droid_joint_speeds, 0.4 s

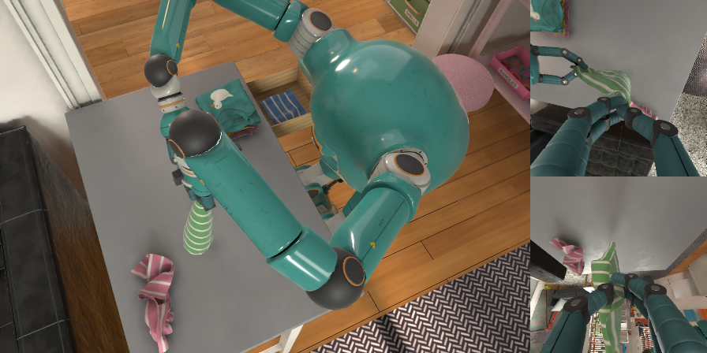R joints 141 70 -96 108 -41 44 45, 494 7 893, -5 71 -70, -100 -7 0, 0, tips 0 -4 146, 12 -2 145, -12 6 148. L joints 141 68 -64 91 115 -108 -15, 506 144 1026, 6 -14 -99, -18 97 -15, 0, tips 0 6 144, 12 -1 146, -12 -1 145. Torso joints 275. Base. Camera 522 530 1740, -18 -46 -87, -94 34 2

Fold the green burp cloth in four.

[0.26, -0.08, -0.10, -0.11, -0.12, 0.32, 0.20, 1.00, 0.000, 0.000, 0.000, 0.000, 0.002, 0.000, 0.000, 0.000, 0.000, 0.07, -0.01, -0.19, -0.08, 0.12, 0.00, -0.75, 1.00, 0.000, 0.000, 0.000, 0.000, 0.000, 0.000, 0.000, 0.000, 0.000, -0.003, 0.000, 0.000, 0.000]
